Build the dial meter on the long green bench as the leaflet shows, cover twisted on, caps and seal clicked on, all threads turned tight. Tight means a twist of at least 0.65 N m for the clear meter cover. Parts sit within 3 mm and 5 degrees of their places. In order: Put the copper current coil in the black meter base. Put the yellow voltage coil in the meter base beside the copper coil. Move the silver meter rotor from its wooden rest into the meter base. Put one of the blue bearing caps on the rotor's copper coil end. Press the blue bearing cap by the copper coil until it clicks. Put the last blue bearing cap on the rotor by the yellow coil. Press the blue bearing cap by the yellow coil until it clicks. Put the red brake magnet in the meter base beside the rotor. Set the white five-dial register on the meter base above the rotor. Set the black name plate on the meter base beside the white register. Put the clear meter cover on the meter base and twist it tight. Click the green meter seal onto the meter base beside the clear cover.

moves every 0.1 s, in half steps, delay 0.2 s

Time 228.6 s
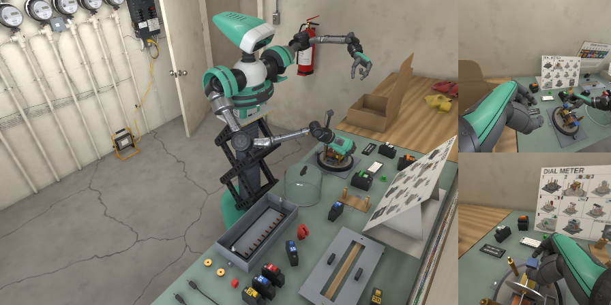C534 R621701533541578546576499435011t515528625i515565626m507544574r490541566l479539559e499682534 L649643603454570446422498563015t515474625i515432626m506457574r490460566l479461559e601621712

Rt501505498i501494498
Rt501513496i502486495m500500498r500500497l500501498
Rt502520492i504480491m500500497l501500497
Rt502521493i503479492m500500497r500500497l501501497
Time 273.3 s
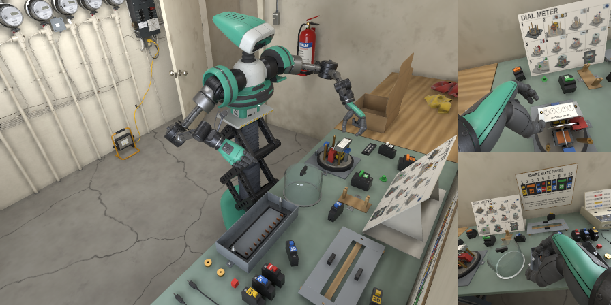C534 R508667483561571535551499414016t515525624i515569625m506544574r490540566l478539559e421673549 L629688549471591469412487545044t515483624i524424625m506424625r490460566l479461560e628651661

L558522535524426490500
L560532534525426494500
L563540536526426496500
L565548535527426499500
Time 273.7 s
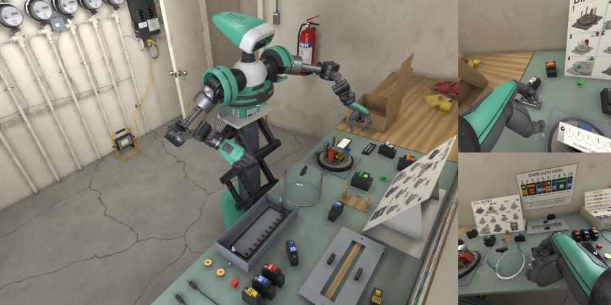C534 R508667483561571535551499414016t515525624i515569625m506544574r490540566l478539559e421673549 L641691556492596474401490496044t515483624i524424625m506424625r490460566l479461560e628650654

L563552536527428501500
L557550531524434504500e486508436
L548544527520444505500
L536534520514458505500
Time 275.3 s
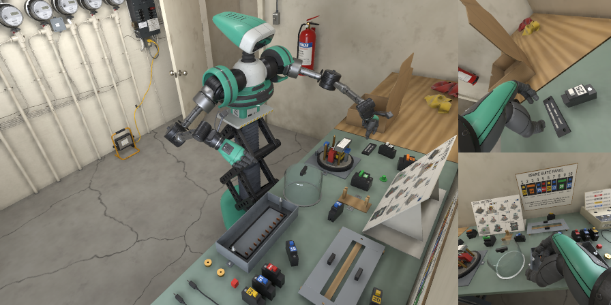C534 R508667483561571535551499414016t515525624i515569625m506544574r490540566l478539559e421673549 L661707568500600500433499426045t515483624i524423625m506424625r490460566l479461560e623655631

Lt498538483i497464484m498457484r493420536l492438539
Lt497522485r499420508l488416510
Lt501509491m499485491r502457494l493437487
Lr504482491l498471480
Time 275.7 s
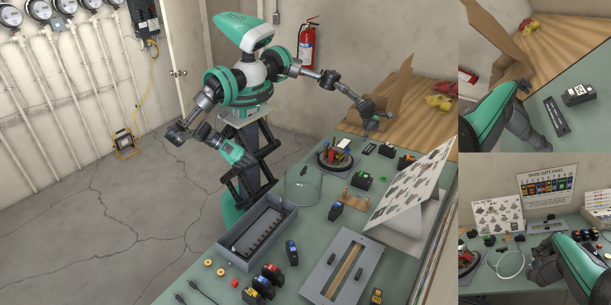C534 R508667483561571535551499414016t515525624i515569625m506544574r490540566l478539559e421673549 L661707568500600500433499426096t514527615i522380613m505384618r484420615l476442601e623655631

Li500499499r502493496l501491490
L500502500t501495506i500507506m500507506r501503504l503505505
L502504500t500488510i500513510m500513510r500511509l502506506
L501510498i500513510m500513510r500512510l502510509
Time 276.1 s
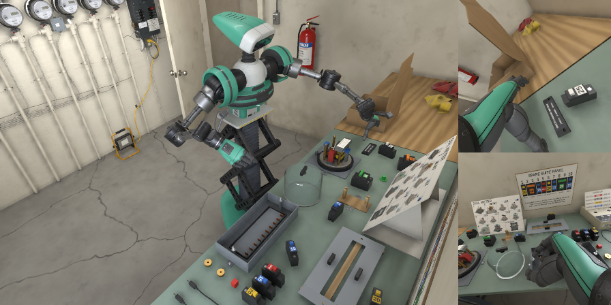C534 R508667483561571535551499414016t515525624i515569625m506544574r490540566l478539559e421673549 L661707568500600500433500426096t515536606i521370608m504370609r487371606l470379588e623655631

L503516497t500490506i500507505m500506504r500506504
L503522495i500505503m500505503r500505503
L505526495t500496502
L506530492t500495502i500508503m500505501
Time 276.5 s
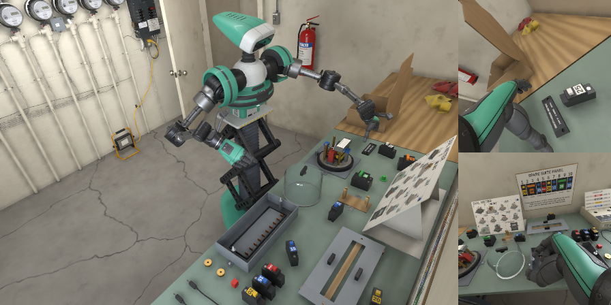C534 R508667483561571535551499414016t515525624i515569625m506544574r490540566l478539559e421673549 L661709567499600500433499426096t515524616i521383618m504382619r488382616l473389598e623655631

L507530494500500498500t500506496i500501501m500501501
L505530495t500503498i500499500
L505530495t500491503i500502501m500501501
L505532495t500469508i499514504m500508501
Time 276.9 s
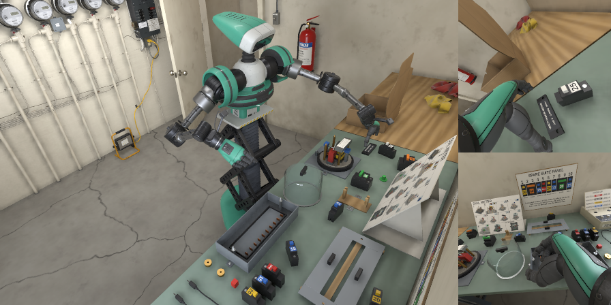C534 R508667483561571535551499414016t515525624i515569625m506544574r490540566l478539559e421673549 L662715566500600500433500426096t515520619i521389620m504387620r488386617l473391599e621657628

L503532495t500500501i500499500m499500500
L501532498t500498500i500501500m500501500
L502528500t500516495i501491497m500495499
L502522500
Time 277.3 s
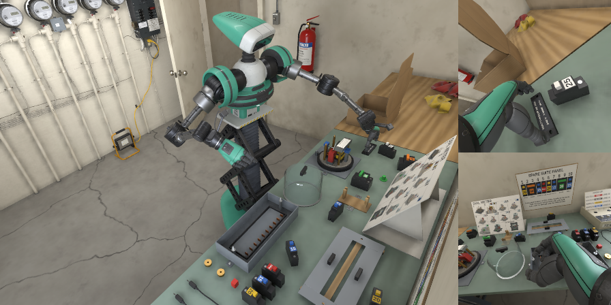C534 R508667483561571535551499414016t515525624i515569625m506544574r490540566l478539559e421673549 L663722565500600500433500426096t515504623i521395623m504391622r488386617l473391599e620660626

L500516500
L500510500
hold
hold
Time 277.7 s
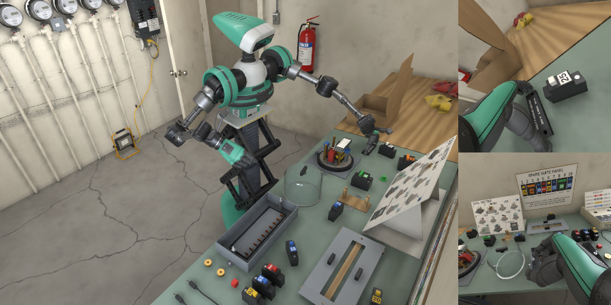C534 R508667483561571535551499414016t515525624i515569625m506544574r490540566l478539559e421673549 L663726565500600500433500426096t515519619i521387620m504386621r488386617l473391599e618661625

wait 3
Lt500495503i500506503m500505503r500505503l499507505
Lt500490505m500511504r500511504
Lt500490505i500506503m500510504r500510504
Lt500496502i500504502m500504502r500503502
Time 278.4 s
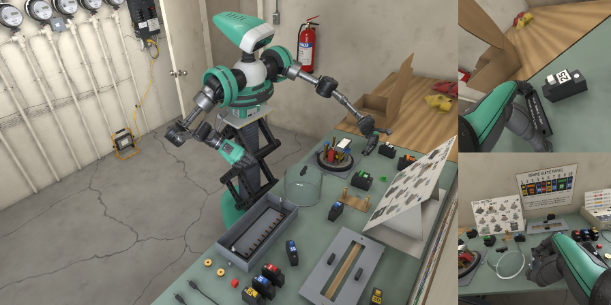C534 R508667483561571535551499414016t515525624i515569625m506544574r490540566l478539559e421673549 L663727565500600500433500426096t515518620i521389621m504388622r488388619l472395602e618662625

Lt500503499i500504502m500498500r500502501
Lt500496501i500501500m500499500
Lt500489503i500502500m500501500
Lt500483504i499504501m500503500
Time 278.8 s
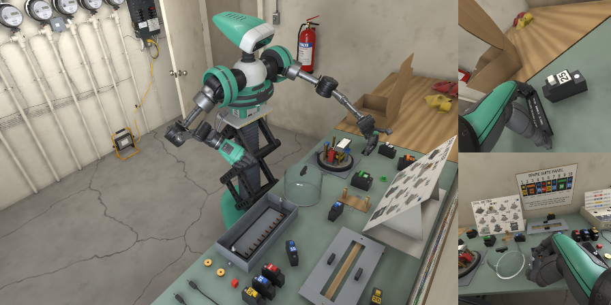C534 R508667483561571535551499414016t515525624i515569625m506544574r490540566l478539559e421673549 L663727565500600500433500426096t515515622i521393624m504392624r488395622l472399604e618662625

Li499506502m500504501
Lt500483504i499511504m500508502r500503500l500501500
Lm500509502r500504500l500502501
hold
Lr500501500
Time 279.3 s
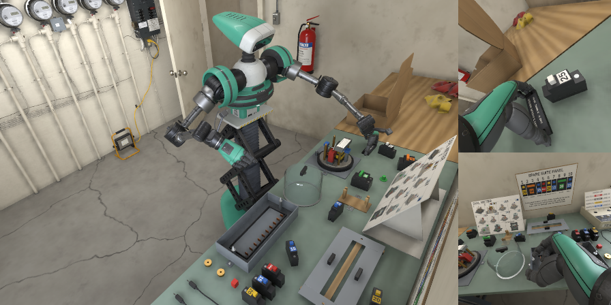C534 R508667483561571535551499414016t515525624i515569625m506544574r490540566l478539559e421673549 L663727565500600499433500426096t515511623i521392623m504391624r487397622l472399604e618662625

L498502500
L498492500502502500500
L498482500500506500500
L494466501500516500500e518484524
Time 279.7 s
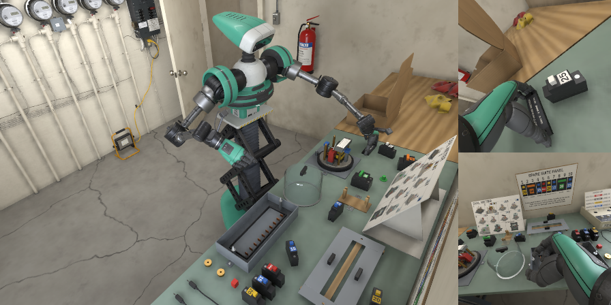C534 R508667483561571535551499414016t515525624i515569625m506544574r490540566l478539559e421673549 L663726565500600499433500426096t515512623i521393624m504393625r487399622l472402606e618661625

L486456503500528500500e525480541
L478446503500544500500e529478557
L472442503500558500500e527476567
L464442503500568502500e524474572
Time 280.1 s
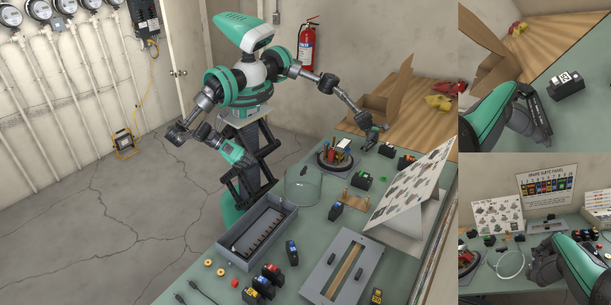C534 R508667483561571535551499414016t515525624i515569625m506544574r490540566l478539559e421673549 L661720565500600500423500436096t515512623i521393624m504393625r487399622l472402606e621659630

L459444500500572502500e521474573
L456446497500574502500e517472568
L453448493500576500500e514472563
L450448490500576500500e508472558
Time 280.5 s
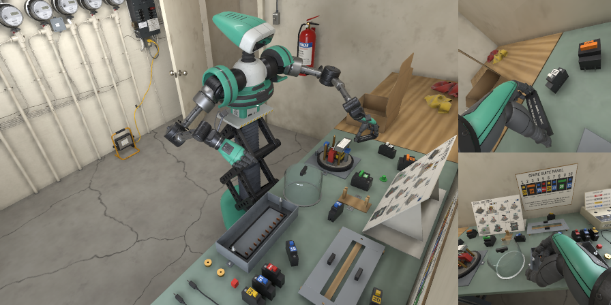C534 R508667483561571535551499414016t515525624i515569625m506544574r490540566l478539559e421673549 L654708565500600499402500478096t515512623i521393624m504393625r487399622l472402606e626654644

L448450490500574502500e505474552
L447450487500574502500e504474547
L445454485499574502500
L444458483498574500500
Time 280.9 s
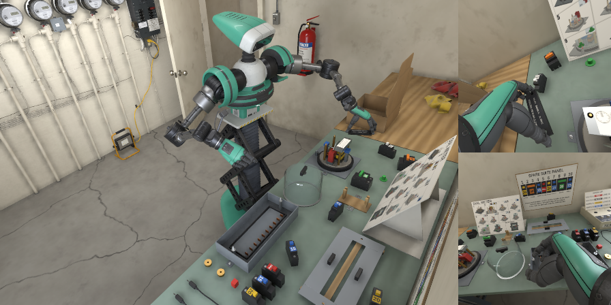C534 R508666483561571535551499414016t515525624i515569625m506544574r490540566l478539559e421673549 L644698564499600500405499531096t515512623i521393624m504393625r487399622l472402606e629648656

L444460483500574500500
L444466481500574502500
L443470479500576502500
L445476479499576502500
